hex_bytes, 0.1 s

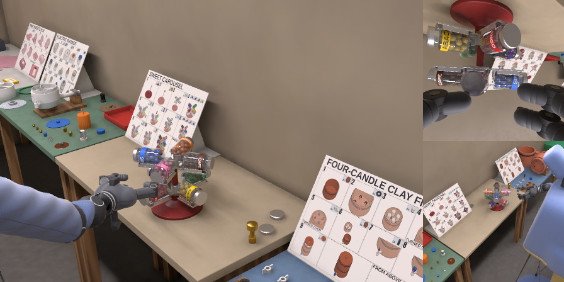R -245 715 1318, 28 24 93, -96 -1 29, 48, tips 0 -36 159, 15 35 161, -15 35 161. Base. Camera 899, -2 41 91, 100 5 0

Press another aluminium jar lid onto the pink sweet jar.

82B7368238058F07F5AE4800800800800800800800800800800800800
